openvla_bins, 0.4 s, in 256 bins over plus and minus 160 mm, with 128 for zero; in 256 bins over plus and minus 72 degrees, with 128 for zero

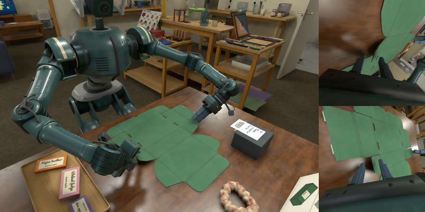R -95 185 683, 21 22 95, 57 -82 6, 40. L 177 60 890, -70 68 21, -53 -31 -79, 40. Base. Camera 1314, 2 -84 -54

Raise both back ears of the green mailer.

134 127 131 128 128 128 92 123 130 124 128 128 128 87 128 128 128
